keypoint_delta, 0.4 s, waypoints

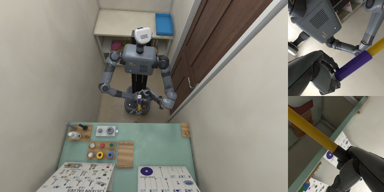R -14 1177 349, -54 4 -84, 84 0 -54, 33, tips 17 -10 123, 24 40 66, 6 39 66, -13 36 60. L 25 843 400, -97 -1 -25, 25 1 -97, 21, tips 10 -28 123, 25 -65 125, 6 -66 125, -14 -43 57. Base. Camera 2051, 6 90 44, 100 -6 0

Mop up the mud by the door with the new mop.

R500498500496503502504503497t500500500i500502497m500503496r500502498 L501509498497502515504503486t515447468i497530486m500528484r500500500 B500500500
